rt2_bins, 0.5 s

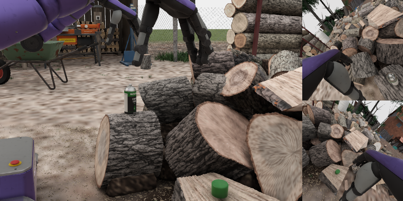R 784 -473 722, 0 0 -100, 100 0 0, 168, tips 26 -18 216, 37 182 218, 7 183 219, -22 184 213, -49 181 180. L 865 299 727, 0 0 -100, -100 0 0, 168, tips 26 18 216, 37 -182 218, 7 -183 219, -22 -184 213, -49 -181 180. Camera 420 -1291 827, 34 90 -26, 94 -35 1

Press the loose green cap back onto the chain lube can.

0 154 130 122 128 128 128 35 128 142 129 128 115 129 128 116 128 128 116 128 128 121 132 116 123 126 109 121 138 36 128 114 129 128 142 129 128 140 128 128 140 128 128 135 131
